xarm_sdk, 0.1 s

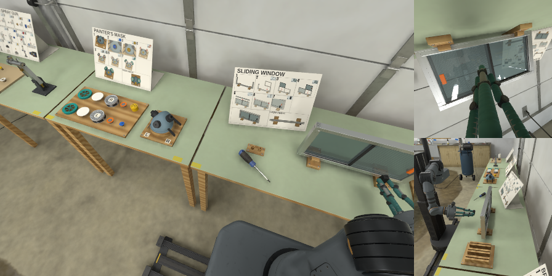R 536 -357 126, 93 29 -24, -37 79 -49, 24. Base. Camera 7 193 880, 54 20 -82, 34 -94 0
arm.set_servo_cartesian([535.9, -357.2, 125.5, -116.2, 57.0, -95.2])
arm.set_gripper_position(162)
base.move(0.0, 0.0, 0.0)

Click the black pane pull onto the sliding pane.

arm.set_servo_cartesian([542.7, -415.0, 124.1, -105.0, 58.6, -99.2])
arm.set_gripper_position(0)
